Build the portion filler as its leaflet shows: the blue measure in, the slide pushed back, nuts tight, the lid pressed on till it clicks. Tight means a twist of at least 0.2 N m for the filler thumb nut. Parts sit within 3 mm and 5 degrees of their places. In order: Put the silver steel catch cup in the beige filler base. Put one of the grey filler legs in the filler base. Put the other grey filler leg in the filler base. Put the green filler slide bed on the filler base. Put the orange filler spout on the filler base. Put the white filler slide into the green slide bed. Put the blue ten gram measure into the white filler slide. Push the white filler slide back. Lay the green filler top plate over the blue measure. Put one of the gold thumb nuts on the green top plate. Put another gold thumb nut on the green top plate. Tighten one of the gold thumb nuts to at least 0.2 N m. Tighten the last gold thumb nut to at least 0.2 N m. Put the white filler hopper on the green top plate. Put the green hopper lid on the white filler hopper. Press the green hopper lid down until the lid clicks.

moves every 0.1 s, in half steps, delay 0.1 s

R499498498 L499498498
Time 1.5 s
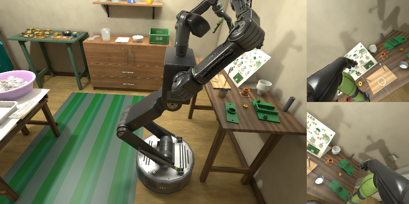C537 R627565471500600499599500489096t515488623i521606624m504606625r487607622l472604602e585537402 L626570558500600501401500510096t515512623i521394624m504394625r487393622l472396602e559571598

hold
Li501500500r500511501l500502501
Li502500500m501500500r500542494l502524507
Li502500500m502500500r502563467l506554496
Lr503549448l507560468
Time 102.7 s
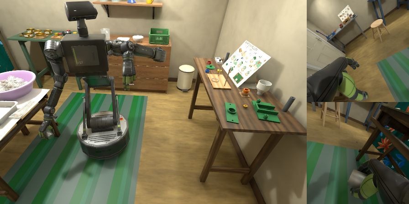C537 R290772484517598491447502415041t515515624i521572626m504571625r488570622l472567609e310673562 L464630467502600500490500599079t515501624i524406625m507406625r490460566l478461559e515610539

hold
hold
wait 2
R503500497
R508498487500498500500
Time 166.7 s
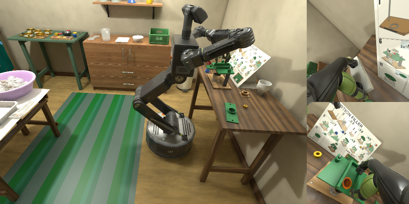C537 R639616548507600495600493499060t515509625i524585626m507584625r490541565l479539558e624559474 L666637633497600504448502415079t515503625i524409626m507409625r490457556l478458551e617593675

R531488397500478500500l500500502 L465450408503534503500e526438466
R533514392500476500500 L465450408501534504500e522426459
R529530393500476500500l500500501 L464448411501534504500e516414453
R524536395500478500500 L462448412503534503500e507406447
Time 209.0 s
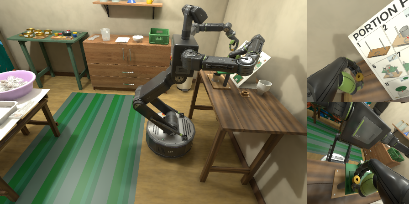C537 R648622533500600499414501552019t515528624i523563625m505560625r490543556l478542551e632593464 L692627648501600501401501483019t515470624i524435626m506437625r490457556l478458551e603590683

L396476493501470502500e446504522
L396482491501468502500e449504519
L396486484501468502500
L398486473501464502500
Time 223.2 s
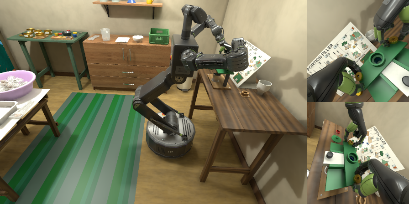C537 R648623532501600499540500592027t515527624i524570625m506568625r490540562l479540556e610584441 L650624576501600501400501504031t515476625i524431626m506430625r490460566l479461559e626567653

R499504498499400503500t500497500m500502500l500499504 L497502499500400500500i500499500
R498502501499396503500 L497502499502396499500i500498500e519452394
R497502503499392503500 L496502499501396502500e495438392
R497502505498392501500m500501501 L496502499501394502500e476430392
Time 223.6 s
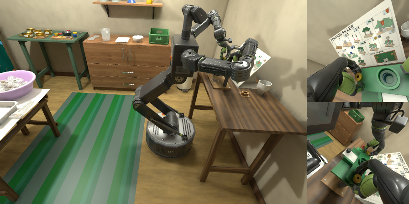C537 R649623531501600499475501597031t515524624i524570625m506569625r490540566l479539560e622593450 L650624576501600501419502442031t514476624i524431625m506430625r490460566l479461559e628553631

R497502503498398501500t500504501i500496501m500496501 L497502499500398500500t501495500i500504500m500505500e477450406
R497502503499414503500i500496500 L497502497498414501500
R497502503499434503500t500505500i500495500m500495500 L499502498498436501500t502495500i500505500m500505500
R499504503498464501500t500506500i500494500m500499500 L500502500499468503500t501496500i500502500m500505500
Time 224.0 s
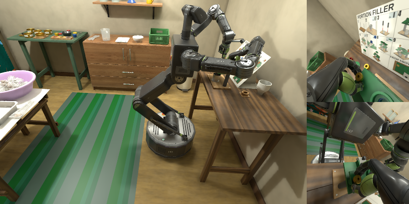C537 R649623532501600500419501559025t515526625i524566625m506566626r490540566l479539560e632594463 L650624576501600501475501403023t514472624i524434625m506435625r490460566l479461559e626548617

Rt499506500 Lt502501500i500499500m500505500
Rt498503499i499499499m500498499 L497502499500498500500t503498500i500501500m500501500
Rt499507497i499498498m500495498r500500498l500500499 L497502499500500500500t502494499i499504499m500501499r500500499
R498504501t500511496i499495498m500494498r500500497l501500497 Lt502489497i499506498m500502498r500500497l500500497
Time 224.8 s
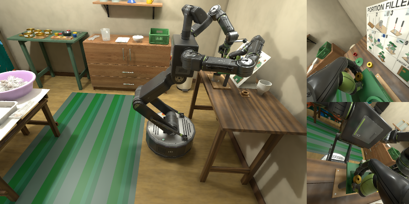C537 R649623532501600499417502556020t515529624i524564625m506564625r490540562l479539556e631594462 L650624576501600501478501402019t514470624i524435625m506438625r490460562l479460556e625547618

R498502501500592500500r500500497l500500498 L501502502501592502500r500500497l501499498
R500502500501608502500e438486422 L501502502501610502500m500503499l500500498
R500502500501616502500t502511497r500501497l500501498 L500502500500618500500t500489497r500499497l500500498e484516596
R500502500500614500500 L500500500500616500500
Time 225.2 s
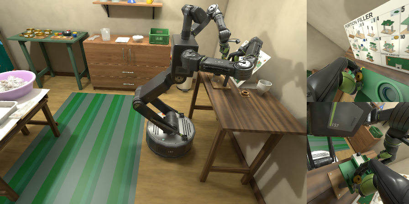C537 R648623532500600499472501596020t514529624i524564625m506565625r491540559l479540554e619591447 L650624576501600501421502439019t514471624i524435626m506438625r490460559l479459553e623548633

R500502500502604499500 L500500500501606502500r500499498l500499498
R502502499502594499500t503511497r499501499l500501498e456462475 L500500500501596502500e479550602
R499502498500590500500 L499500498500592500500
R499502498500590500500 L499500498498590501500r499499499
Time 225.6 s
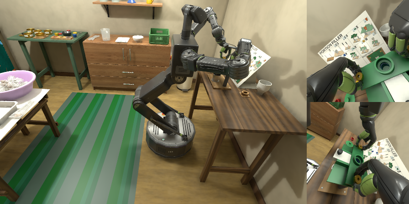C537 R648623532500600499545500589020t515529624i524564625m506564625r490541557l478541552e610583441 L650624576501600502401501511019t514470624i524435626m506438625r490459557l478459551e619559655

R499502498500590500500r500501499 L500500500499590503500e478564573
R499502498500588500500 L499500498501588502500
R499502498500588500500t506512497r500501499 L497500499500584500500
R497502499500586500500t510512497e531444561 L497500499498584501500
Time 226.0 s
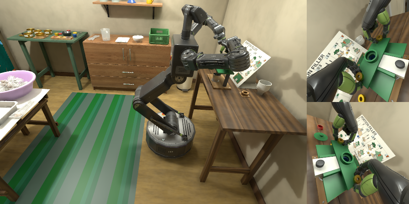C537 R649623532501600500590499543020t509528624i524564625m506564625r490542556l478541551e612573447 L651624576501600502428499569019t513470624i524435626m506438625r490458556l478458551e616571668

R496502501500588500500t508511498 L497500499498588501500e522574516
R495502504501590502500 L497500499500590500500e544594500
R494502506499598503500t511511498i499495499m500497499e531436606 L498500501501594502500e558590483
R496502506499606503500e528438615 L498500501501604502500
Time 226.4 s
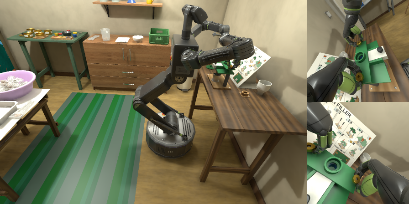C537 R649623531501600501598499479015t507532623i524564625m506561624r490543556l478541551e618561464 L651624575502600501484499599019t513470624i524435626m506438625r490458556l478458551e624588668

R496504506498612501500t508509498m500497499e524452616 L498502501501612502500
R497504505498616501500e505448616 L498502501500614500500t500491498r500499499
R500504506499606503500e491450604 L496500501500604500500
R500502506500588500500 L496500501503588501500
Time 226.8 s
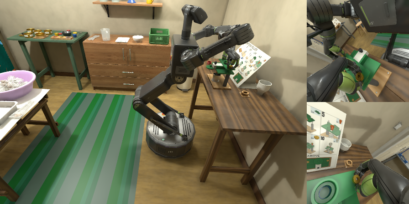C537 R648623532502600500552499414015t506532623i524563625m506561624r490543556l478541551e620549487 L651624575502600500561499579019t513470624i524435626m506438625r490458556l478458551e636593654

R499502504500564500500t504504500i499498500m500498500 L498500501503564501500t501495499i500503499m500502499e531496447
R501502504501540502500t500499500i500499500m500499500 L499500503502538499500t502500500i500499500m500501500r500501500
R501502504501508502500t500498500i500502500m500502500 L499500504502506499500t501502500i500497500m500498500
R499502504500470500500t502496500i500505500m500504500 L499500504502468499500t501504500i500496500m500496500
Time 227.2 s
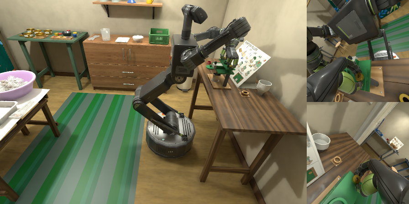C537 R648623532501600499514499401016t504531623i524563625m506561625r490543556l478541551e621549492 L651624574501600500587499549021t512471624i524434626m506437625r490458556l478458551e640593647

R499502503500436500500t502495500i500505500m500505500 L497500505502434499500t501505500i500495500m500493500r500501502l500501501
R498502501501410502500e483500444 L497500505502408499500t502506500m500493500r500501504l501503503e450490572
R497502499501398502500i501503500 L499500503500396500500t502502500r500501507l500502505
R495502497500394500500 L500500500499394498500i500497500l500501503
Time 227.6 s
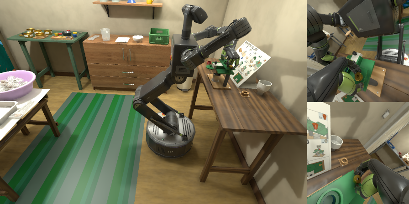C537 R649623533501600499562499421025t507527622i524568624m506567625r490543556l478541551e618549481 L651624576501600501550498586032t514477624i524430625m506430625r490460559l479461553e631592661

R497502497500396500500t500498501i501502501 L499500498499396498500r500501503l500500502e443472555
R497502499500400500500 L497500499499402498500m500501500r500500502l501500502e448456539
R499502503501404502500m501498499 L498500501499406498500r500500502
R498504501501408502500t499500500e471556408 L498500501498410501500i500499500r500500502
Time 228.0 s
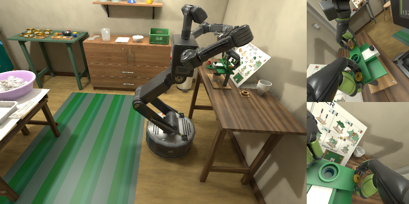C537 R648623532501600500599499485028t507525623i525570625m506567625r490543556l478541551e613558460 L651624576502600502477499597032t515476624i524429625m506429625r490460564l479461557e621584670

R499504498500410500500 L498500501498412501500m500501500r500500502l500500502
R499504496500412500500t499501499 L498500501500412500500i500500501
R499504496501414502500 L497500499500414500500e513448464
R497504499501414502500t500501500 L497500499500414500500
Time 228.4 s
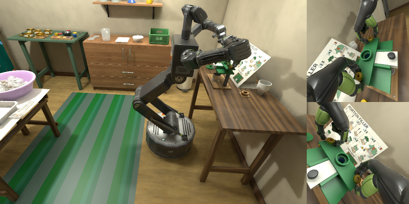C537 R648623532501600499587500549027t506525623i525570625m506566624r490543556l478541551e607570445 L650624576501600501422500563032t515476624i524429625m506430625r490460566l479461559e620575666

R498504501500414500500 L498502501502414499500i499500500
R501504502500414500500i500500499m500500501e523576486 L498502501502414499500
R498504501499410503500e543592502 L497502499500410500500e530440408
R497504499499402503500 L497502499501402502500e522434396
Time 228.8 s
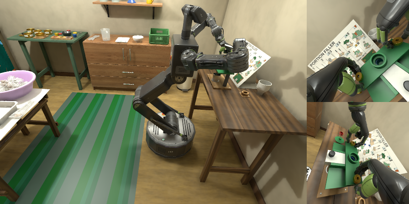C537 R649624532501600499541500591026t506526623i524569624m506566624r490543556l478541551e611585441 L650624576502600501400501504031t515476624i523431625m506430625r490460566l479461559e626563651

R498502501499396503500i500500501m500501500 L497502499501396502500
R497502503499392503500 L496502499501394502500e517458393
R495504504499392503500i500499501 L494502500501394502500i501498500e497450396
R494504502498392501500t509501501i500500501m500502501r500498505l500499504 L494502500501394502500t501499500i501501500m500502500e484450402
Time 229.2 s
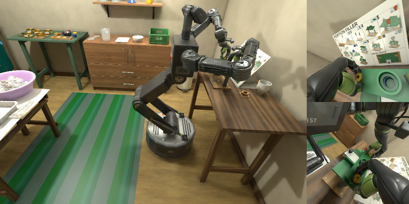C537 R649623532501600499465501594027t506526623i524569625m506567624r490543556l478541551e623592451 L650624576501600501425501433030t514476624i523431625m506430625r490460566l479461559e627551628

R494504502498404501500t509504502i500497501r500498510l501498509 L495502497501406502500t501496500i500503500m500505500
R498504501498422501500t507504501i500497501 L499502496499424503500
R498504501497450503500t503505500i500495500 L499502498499452503500i500504500m500505500
Rt501507500i500494500 L498502501499480503500t501497500i500504500m500505500
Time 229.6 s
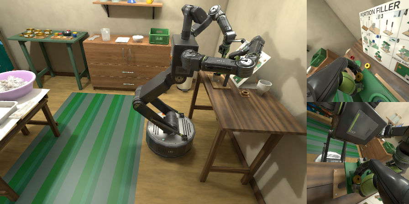C537 R649623532501600500416501555025t515527625i524566626m506568625r490541565l479539559e632594464 L650624576501600501480501402024t514473624i523434625m506435625r490460566l479461559e627549617

Ri500499500 Lt501502500i500499500m500505500
R498506501500498500500t500504498i499498499m500498499 Lm500505500
Rt500508497i499496498m500496499r500500498l500500498 Lt501496499i500502499m500501499r500500499
Rt501512496i499493498m500494498r500500497 L497502497t501491498i500505499m500502498r500500498l500500499
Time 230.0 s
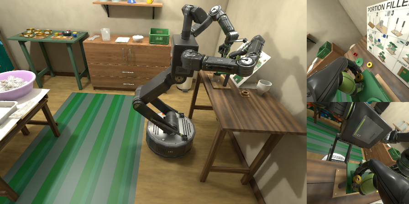C537 R649623532501600499414502551022t515529625i524565626m506567625r490541566l479539560e633594464 L650624576501600501484501401024t514475624i524434625m506439626r490460566l479461559e627549617

Rm500496499r500500497l501500497 Lt502488498i499507499m500504498r500500497l501500497
R496504501500520500500r500500497 L497502499500522500500r500500497e495494504
R496504501500550500500r500500497l501501498 L496502499501550502500m499506498r500500497l501499497
R498504501500580500500r500500497l500500498e461496439 L496502499501578502500t500490498r500500497
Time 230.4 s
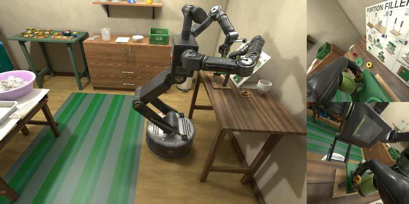C537 R649623532501600499424502565020t514530624i524563625m506566625r490541561l479540556e630594460 L650624576501600501467502406020t516472624i523435625m506439625r490460562l479461556e626548619

R499504503500602500500 L498502501499602503500m500504498r500500497l500500498
R499504503500614500500t503511497r500501497l500500498e434486423 L498502501499616503500t498491498r500500497l500500498e485512587
R501504502502616499500 L498502501501618502500
R501504502502608499500t504511497i499496499r500501497l500501498e439466449 L498502501501610502500r500499497l500499498
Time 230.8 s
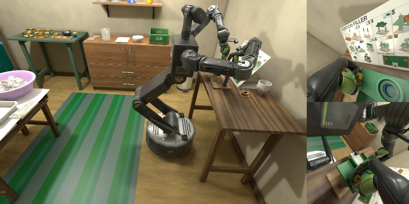C537 R648623532500600498483502599019t514530624i524563625m506566625r490541559l479540554e617590445 L650624576501600501414501448020t516471624i523435625m506438625r490460559l479460553e623550637

R500504500502598499500 L498502501501600502500
R500504500500592500500e463458483 L498502501501594502500e478550596
R500504500500590500500r499501499l500501499 L498502501501592502500t497492498m500505498r500499499l500499499
R500504500500590500500 L498502501500590500500
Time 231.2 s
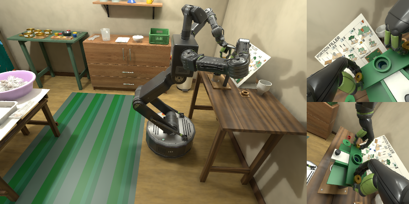C537 R648623532500600500553500585020t515530624i525563625m506566625r490542557l478541552e609581441 L650624576501600502402501519020t516471624i523435626m506438625r490459557l479459552e619561657

R500504500500588500500 L498502501500590500500
R500504500498588501500e520446542 L498502501501588502500r499498499e483554550
R500504500498586501500t509512498i498495499r500501500 L498502501501586502500
R498504501498588501500t513512498 L498502501501586502500e512566523
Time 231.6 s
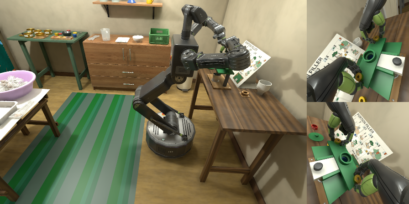C537 R648623532501600500593499536019t507530623i525563625m506565624r490542556l478541551e612571449 L651624576502600502433500574020t515471624i523435625m506438625r490458556l478459551e616573668

R496504501499590503500 L499502503501588502500e533586510
R495504504499594503500t511510498e534438596 L499502503501592502500e548596492
R497506505499602503500t506509498e529436611 L499502503498602501500
R499506504499608503500t504509498 L501502502499610503500
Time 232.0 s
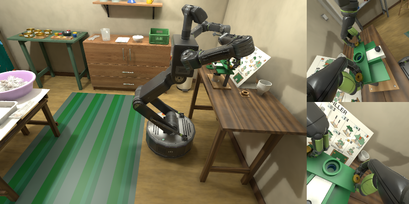C537 R648623532501600501595499470017t509532624i524564625m506563624r490543556l478541551e619558467 L651624575502600502493498600020t514472624i523435625m506438625r490457556l478458551e625590667

R497506505499614503500e517454614 L501502502501614502500
R499506503499614503500e493442616 L500502500500614500500
R499506503498598501500 L500502500500600500500
R499506503498578501500t506507499i499497500e503490560 L501502502500580500500t499494499i500505499m500504499e538504439
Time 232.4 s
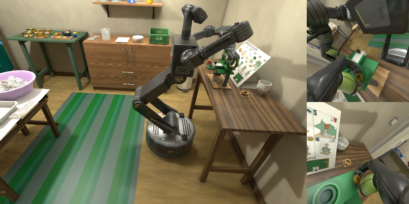C537 R648623532502600500544499410016t506532623i524563625m506564624r490543556l478541551e620549488 L651624575502600501567498574020t514471624i523435625m506438625r490457556l478458551e637594652

R499506503499552503500t502502500i500499500 L501502502500552500500t500498500i500502500m500502500
R499506503501526502500t501498500i500501500m500501500 L501502502500524500500t500501500i500499500m500499500
R498506501501488502500t501496500i500503500m500503500 L501502502500488500500t500503500i500497500m500497500
R498504501501452502500t502494500i500506500m500505500 L501502504500452500500t500505500i500495500m500495500
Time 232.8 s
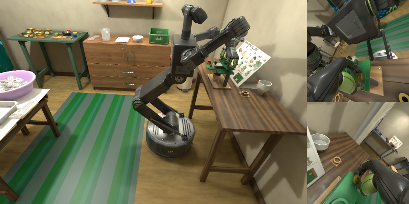C537 R648623532502600499516499401017t504532623i524564625m506564624r490543556l478541551e620548492 L651624575502600501586498551022t514472624i524434626m506437626r490457556l478458551e640594648

R498504501501422502500t506492501i500507500m500506500r500498503l500499501 L501502502498422501500e460494564
R497504499501402502500t509492502i500507501m500503501r500499503l501498506 L501502502497404499500t500502500m500498500
R495504497501394502500t509492502i499506501r500498507 L500502500499396498500i499497500
R495506497500394500500t508493501r500499505l500499502e479524408 L500502500499394498500e441478562
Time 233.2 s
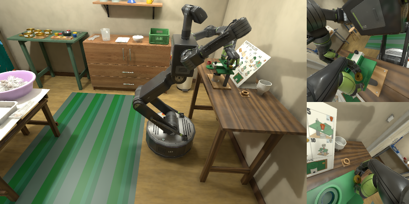C537 R649623533501600500570499428029t513526624i524571625m506570625r490542559l478540555e617550478 L651624576502600501542498591030t514476624i524431625m506431625r490457556l478458551e630592662

R497506497500400500500i500503500r500500503l500500502 L500502500497398499500
R497506497498404501500r500500503l500500503 L500502500497404499500i500497501e453462535
R499506496498408501500t497502500i501499500m500499500l501500503 L500502500498408501500
R499506496498410501500t496508499i500496500m500497499r500499500l501500500 L500502500500410500500
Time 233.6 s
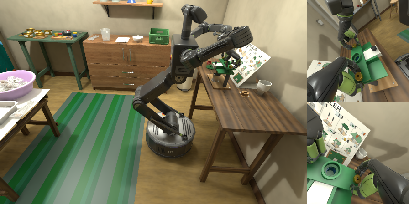C537 R648623532501600500600499494035t520521624i523574625m506570625r490541565l478539559e612559457 L651624576502600502469499595030t514476624i523430625m506432625r490457556l478458551e620584670

R499506496500410500500t496512498i500494499m500496499r500500497l501500497e470562424 L500502500500412500500
R499506496501412502500t497510498i500495499 L499502498499414498500
R499506496501414502500t499507498i500495499m500497499r500500497l501500497 L497502499500414500500e518446458
R501504497500414500500t498503500m500498500r500500497 L498502501500414500500
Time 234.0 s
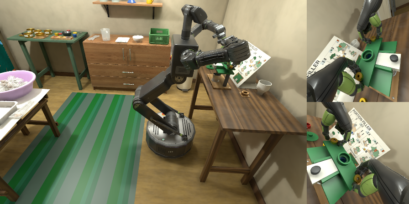C537 R648624532501600500583500556022t517531623i523569624m506567624r490540563l479539556e606571444 L650624576501600501418501557031t513476624i523430625m506432625r490457556l478458551e621574665

R502504499500414500500t498501500i500500501m500499500l500501498e514566480 L498502501502414499500
R503504501498412501500t498499501i500502501r500501497l500501498e538588494 L498504501502412499500i500498500
R502504499499406503500t498498500i500503501m501500500r500501498e547584509 L499504498501406502500t501500500e528436400
R498506501499400503500t499498501m500501501r500501500 L499504498501400502500
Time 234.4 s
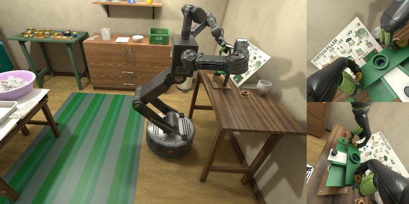C537 R649623532501600499532501595023t516529624i523568625m506566624r490541559l479540554e612587442 L650624576501600501400501495031t513476624i523429625m506432625r490457556l478458551e627562648

R496506501499394503500t499500500i501501500m500500501r500500502l500500502 L496504499501396502500t502500500e521454392
R496506501499392503500t499495501i501501501m500503501r500499507l500499506 L494504500501394502500e502448394
R497506503498392501500m500504501 L496504499501394502500e486444395
R494506502498396501500t500504501i501497501m500501501 L496504499501398502500t502496500i500504500m500505500r500503510l501502509
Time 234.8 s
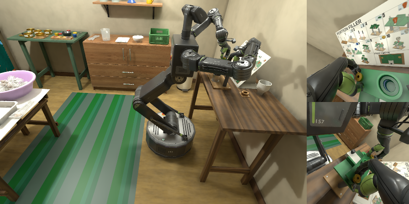C537 R649623532501600500457501590027t515526624i523569625m506567625r490540564l479539557e625592453 L650624576501600500432501426031t514476624i523429625m506432625r490457556l478458551e627550626

R496506501496412501500t500506500i500496500m500501500 L496504499501414502500t501496500e506494441
R499506503496436501500t500502499i500495500 L499504498499438503500i500505500m500505500
R497506503498466501500t498502499i500495500 L500504500499466503500t502496500i500505500m500505500
R497506503498488501500 Li500505500m500501499
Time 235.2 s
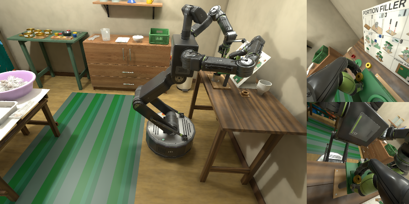C537 R648623532500600499415501552028t519523625i523565625m506569625r490540566l479539559e632594464 L650624576501600501483501401023t513473624i523434625m506436626r490460566l479461560e627549618

R499506503t496506499i501500500 L497504499t502501500i500505500
Rt496511497i500499499m500497499r500500499l500500499 Lt503499500i500501500m500503499
Rt496516496i500497499m500495499r500500497l501500497 Lt503494499i500503499m500506499r500500499l500500499
Lt503490498i499505498m500507498r500500497l500500497
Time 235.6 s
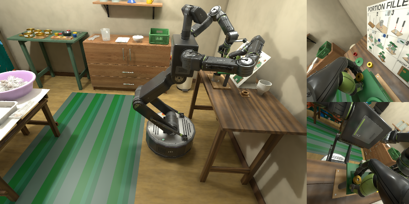C537 R648623532500600499414501552026t520525625i523565625m506567624r490540565l478539559e632594464 L650624576501600501484501401021t513473624i524435626m506437625r490460566l479461560e627549618

R499504503500506500500r500500497l501501497 L497504499501510502500t503488498i499506498
R499504504499532498500t496513497i500496499r500500497 L497504499501536502500r500500497l501500497
R499504504499562498500m500497499r500500497l500500498e468498448 L498504501500564500500t502490498r500500497
R501504504501590497500r500500497l500500498 L500504500498592501500t499490497l501499498
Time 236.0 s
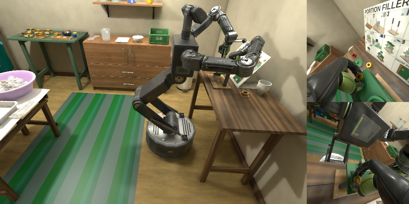C537 R648624532500600498424501565019t519530624i524563624m506566624r490540561l479540555e629593458 L650624576501600501467502406019t516471624i523434626m507439625r490460562l479461556e627549621

R501504504502608499500e438488422 L501504502501610502500r500499497l500500498e487506574
R503504503500616500500t499510497i499498500m500496499r500501497l500501498 L501504502501616502500
R503504501500614500500 L500504500501614502500t499491498r500499497l500500498
R504504501502604499500e444462458 L500502500501604502500e479540602
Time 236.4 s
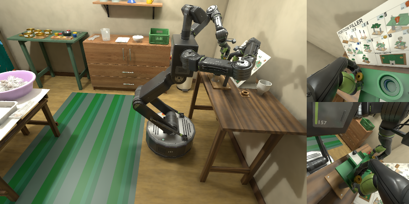C537 R648624532500600499493501600019t518531624i524562624m507566624r490541558l479540553e616590444 L650624576501600501410502457019t515471624i523435625m507439625r490459559l479460554e624553640

R504504501502594499500t501509498r499501499l500501499 L500502500501596502500t498491498r500499498l500499498
R504504499500590500500 L499502498501592502500
R504506499500592500500e485454505 L499504498501592502500e476562584
R503506497500592500500t502510497r500502499 L499504498501592502500t498492498r500499499l500499499
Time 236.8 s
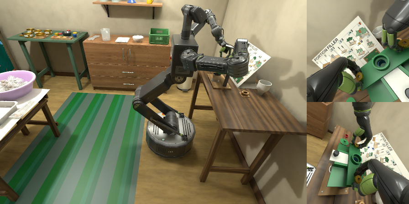C537 R648624532500600500559500580020t516529624i524563624m507566624r490541557l478542551e609580441 L650624576501600502403501526019t514470624i523435625m507438625r490458557l478459552e619564660

R501506497498588501500t506512497 L497502499501590502500
R501506497498586501500 L497502499500588500500
R499506498498586501500t506512497i499496499e532444563 L498502501500586500500i500506499r500499499
R496506501499590503500 L498502501501588502500e520568514
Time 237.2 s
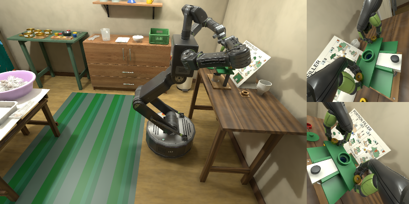C537 R649623532501600501596499529020t507529624i524564625m506564624r490543556l478542551e613569450 L651624576502600502439500579019t513471624i523435625m507438625r490458556l478458551e617576669

R495506504499592503500 L498502501501590502500e542590499
R495506504499598503500e533440603 L498504501499596503500e552592480
R497506503499606503500t510508499i498495500m500498500e528444613 L498504501501606502500
R497506503499612503500 L498504501501612502500
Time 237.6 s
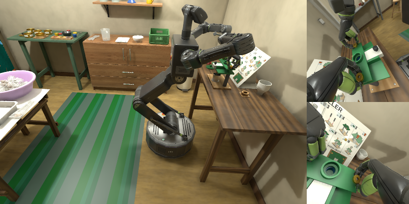C537 R649623532502600501592499461016t505533622i524564624m506563624r490543556l478542551e619557470 L651624575502600501502499600019t513471624i524435625m507438625r490457556l478458551e627592665

R497506503497616503500e508450618 L498504501500616500500
R497508503497608503500e488446609 L499504503500608500500
R497508505498590501500e495472578 L499504503501590502500e543502433
R499506503501564502500t504505500i500498500m500499500e508498544 L499504503501566502500t500496499i500503499m500503499
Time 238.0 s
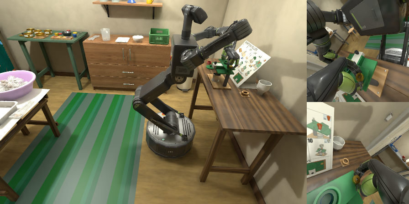C537 R648623532502600499536498407016t505532623i524563625m506563624r490543556l478542551e619548490 L651624575502600500573498569019t513471624i524435626m507438625r490457555l478458551e638594650

R499506503501540502500t500499500i500499500m500499500 L499504503500542500500t501500500i500501500m500501500
R499506503501506502500t500498500i500502500m500502500 L499504504500508500500t500502500i500498500m500498500
R499506503501468502500t501495500i500505500m500505500 L499504504500470500500t500504500i500496500m500496500
R499506503501436502500t505493501i500507500m500507500r500499502l500499501 L499504504500436500500t500506500i500494500m500492500r500501502l500501501e469498553
